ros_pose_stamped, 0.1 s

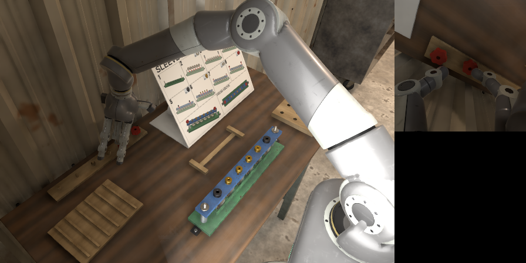R 763 -123 59, 12 1 -99, -29 96 -3, 44, tips 0 -35 176, 30 125 157, 0 32 178, -30 123 158. Base. Camera 217 410 816, 32 -62 -72, -88 -47 2
pose: {position: {x: 0.7629, y: -0.1227, z: 0.0595}, orientation: {x: -0.148, y: 0.987, z: -0.005, w: 0.062}}
gripper: {position: 0.0437}
thumb: {thumb_x: 0.0000, thumb_y: -0.0348, thumb_z: 0.1756}
index: {index_x: 0.0303, index_y: 0.1247, index_z: 0.1570}
middle: {middle_x: 0.0000, middle_y: 0.0322, middle_z: 0.1781}
ring: {ring_x: -0.0303, ring_y: 0.1233, ring_z: 0.1583}
base: {forward: 0.0000, left: 0.0000, turn_left: 0.000}

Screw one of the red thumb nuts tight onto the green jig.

pose: {position: {x: 0.7622, y: -0.1047, z: 0.0605}, orientation: {x: -0.158, y: 0.986, z: 0.019, w: 0.046}}
thumb: {thumb_x: 0.0000, thumb_y: -0.0347, thumb_z: 0.1757}
index: {index_x: 0.0303, index_y: 0.1246, index_z: 0.1571}
middle: {middle_x: 0.0000, middle_y: 0.0325, middle_z: 0.1782}
ring: {ring_x: -0.0303, ring_y: 0.1251, ring_z: 0.1570}
base: {forward: 0.0000, left: -0.0001, turn_left: 0.000}
